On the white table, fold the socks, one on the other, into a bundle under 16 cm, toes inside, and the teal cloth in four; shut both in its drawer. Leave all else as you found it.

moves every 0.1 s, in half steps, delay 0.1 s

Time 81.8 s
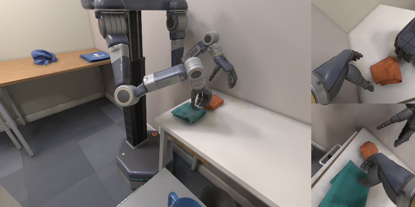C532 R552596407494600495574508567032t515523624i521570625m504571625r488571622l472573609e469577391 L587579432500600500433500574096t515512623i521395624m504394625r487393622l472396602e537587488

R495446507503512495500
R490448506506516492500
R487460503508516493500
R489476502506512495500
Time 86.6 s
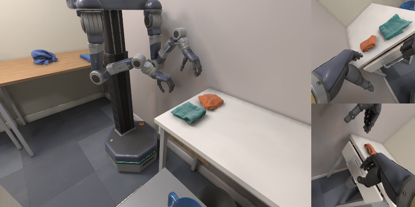C532 R517602450526596494594473481027t515526624i521567626m504568625r488568622l473570609e409587475 L552579471500600500433500574096t515512623i521395624m504394625r487393622l472396602e502587528

R515538503494534487500
R515542503493532485500e490490543
R515542503491532487500e498488549
R517542504491532487500e509486553
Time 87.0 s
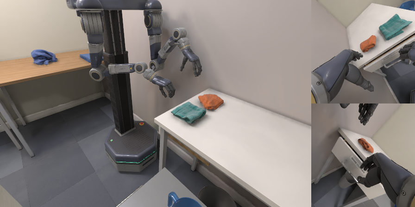C532 R521611450533593481584462460027t515526624i521567626m504568625r488568622l473570609e406585485 L552579471500600500433500574096t515512623i521395624m504394625r487393622l472396602e502587527

R517540504491532484500e520484560
R517540504493530485500e528486550
R520540504493530485500e533492529
R520538499494526487500e535500504
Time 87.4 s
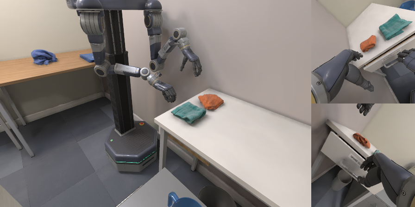C532 R526621450536588468568452445027t515526624i521567626m504568625r488568622l473570609e412582495 L552579471500600500433500574096t515512623i521395624m504394625r487393622l472396602e502587527

R519538491494520490500e534508487
R517540483495514494500
R516540481496510495500
R514536480499506496500
